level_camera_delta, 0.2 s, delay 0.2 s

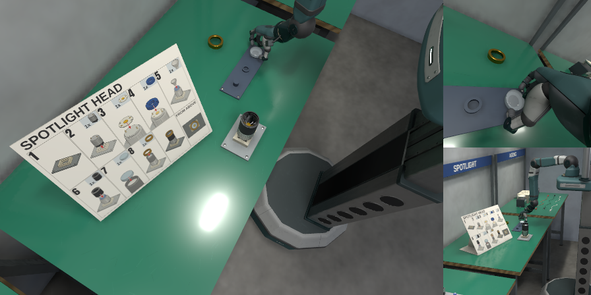R 187 731 713, -16 99 -7, -41 0 91, 34, tips 15 13 110, 15 81 111, 6 44 74. Camera 757, 7 92 40, 100 -8 0

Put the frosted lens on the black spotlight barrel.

R500507500500500500498t500502499i501498499m500500501
